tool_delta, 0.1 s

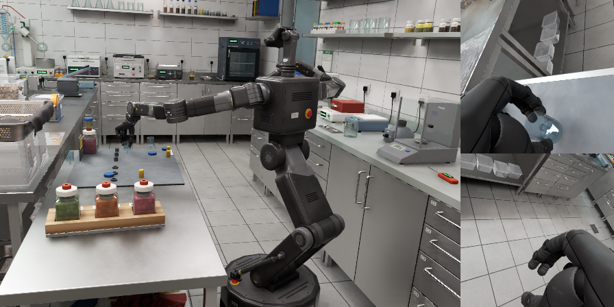R 248 282 2457, 0 100 0, -84 0 54, 30, tips 15 25 125, 24 69 126, 6 69 125, -10 40 66, -21 39 60. L -496 524 2018, 0 100 0, 74 0 -68, 29, tips 15 -25 124, 24 -69 126, 6 -68 125, -10 -42 57, -22 -41 52. Base. Camera 585, 1 26 96, 100 -5 0

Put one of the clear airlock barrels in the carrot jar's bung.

R500500500500500500501t500500500i500500500m500500500r500501499l500500500 L500500497500500500485t501491498i499505499m500504498r500500500l501501501 B500500500
